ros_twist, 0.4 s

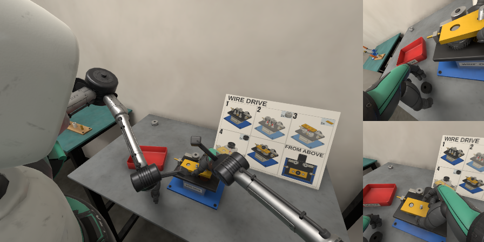R 448 80 115, -19 52 -83, 94 35 1, 26, tips 15 18 124, 15 75 126, 6 44 75, -10 41 66, -21 39 60. L 312 166 23, -1 -2 -100, -49 -87 2, 58, tips 15 -10 124, 24 -83 125, 6 -83 125, -10 -40 65, -22 -39 58. Base. Camera 119 -194 569, 58 62 -52, 73 -69 -2

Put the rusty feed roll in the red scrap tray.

right_twist: {linear: {x: 0.001, y: -0.090, z: 0.096}, angular: {x: 0.00, y: 0.00, z: -0.10}}
right_gripper: {position: 0.009}
right_thumb: {thumb_x: 0.005, thumb_y: 0.065, thumb_z: -0.019}
right_index: {index_x: 0.009, index_y: -0.076, index_z: -0.026}
right_middle: {middle_x: 0.000, middle_y: 0.000, middle_z: -0.011}
right_ring: {ring_x: 0.000, ring_y: 0.000, ring_z: -0.007}
right_little: {little_x: 0.001, little_y: 0.000, little_z: -0.007}
left_twist: {linear: {x: 0.047, y: -0.032, z: 0.166}, angular: {x: 0.00, y: 0.00, z: -0.40}}
left_gripper: {position: 0.058}
left_thumb: {thumb_x: 0.000, thumb_y: 0.000, thumb_z: 0.000}
left_index: {index_x: 0.000, index_y: 0.000, index_z: 0.000}
left_middle: {middle_x: 0.000, middle_y: 0.000, middle_z: 0.000}
left_ring: {ring_x: 0.000, ring_y: 0.000, ring_z: 0.000}
left_little: {little_x: 0.000, little_y: 0.000, little_z: 0.003}
cmd_vel: {linear: {x: 0.000, y: 0.000}, angular: {z: 0.000}}
